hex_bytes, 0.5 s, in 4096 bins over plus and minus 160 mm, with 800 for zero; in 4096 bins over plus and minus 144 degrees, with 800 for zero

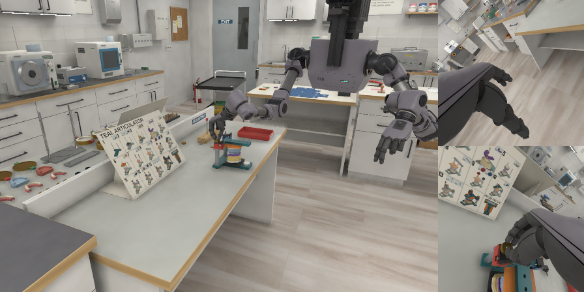R -11 485 1332, -1 100 0, -74 -1 67, 10, tips 11 36 123, 22 59 124, 5 62 125, -12 43 57, -28 40 51. L 620 436 999, 0 100 0, 76 1 65, 96, tips 15 10 124, 26 -103 125, 5 -104 125, -11 -40 66, -27 -37 59. Base. Camera 650, 0 37 93, 100 0 0

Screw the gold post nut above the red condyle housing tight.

8048008048017FD8FAFFF800800800800800800800800800800800800800800800800800800800800800000800800800800800800800800800800800800800800800800800800
